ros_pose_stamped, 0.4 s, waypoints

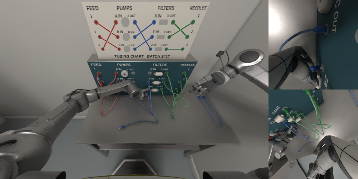R 461 -300 351, -32 93 -20, 22 -13 -97, 17, tips 16 27 122, 17 74 124, 7 47 80, -11 43 72. L 681 -126 89, 59 -79 -19, 8 -17 98, 9, tips 17 -33 122, 18 -68 124, 7 -47 73, -11 -45 65. Base. Head 0 46. Camera 137 -3 685, 69 0 -72, 0 -100 0
right_pose: {position: {x: 0.4610, y: -0.2997, z: 0.3511}, orientation: {x: -0.751, y: -0.191, z: 0.054, w: 0.630}}
right_gripper: {position: 0.0169}
right_thumb: {thumb_x: 0.0159, thumb_y: 0.0274, thumb_z: 0.1220}
right_index: {index_x: 0.0174, index_y: 0.0740, index_z: 0.1236}
right_middle: {middle_x: 0.0069, middle_y: 0.0471, middle_z: 0.0801}
right_ring: {ring_x: -0.0108, ring_y: 0.0432, ring_z: 0.0715}
left_pose: {position: {x: 0.6812, y: -0.1261, z: 0.0885}, orientation: {x: 0.736, y: 0.228, z: 0.213, w: 0.601}}
left_gripper: {position: 0.0089}
left_thumb: {thumb_x: 0.0168, thumb_y: -0.0327, thumb_z: 0.1219}
left_index: {index_x: 0.0180, index_y: -0.0685, index_z: 0.1235}
left_middle: {middle_x: 0.0072, middle_y: -0.0472, middle_z: 0.0728}
left_ring: {ring_x: -0.0108, ring_y: -0.0453, ring_z: 0.0647}
base: {forward: 0.0000, left: 0.0000, turn_left: 0.000}
head: {pan: 0.001, tilt: 0.802}

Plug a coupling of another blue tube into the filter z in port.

right_pose: {position: {x: 0.4612, y: -0.2999, z: 0.3509}, orientation: {x: -0.751, y: -0.191, z: 0.054, w: 0.629}}
right_gripper: {position: 0.0180}
right_thumb: {thumb_x: 0.0156, thumb_y: 0.0280, thumb_z: 0.1221}
right_index: {index_x: 0.0176, index_y: 0.0739, index_z: 0.1236}
right_middle: {middle_x: 0.0069, middle_y: 0.0472, middle_z: 0.0803}
right_ring: {ring_x: -0.0108, ring_y: 0.0432, ring_z: 0.0724}
left_pose: {position: {x: 0.6683, y: -0.1293, z: 0.0892}, orientation: {x: 0.736, y: 0.228, z: 0.212, w: 0.601}}
left_gripper: {position: 0.0094}
left_thumb: {thumb_x: 0.0167, thumb_y: -0.0335, thumb_z: 0.1219}
left_index: {index_x: 0.0177, index_y: -0.0676, index_z: 0.1230}
left_middle: {middle_x: 0.0072, middle_y: -0.0474, middle_z: 0.0733}
left_ring: {ring_x: -0.0108, ring_y: -0.0452, ring_z: 0.0652}
base: {forward: -0.0003, left: -0.0001, turn_left: 0.000}
head: {pan: -0.007, tilt: 0.800}
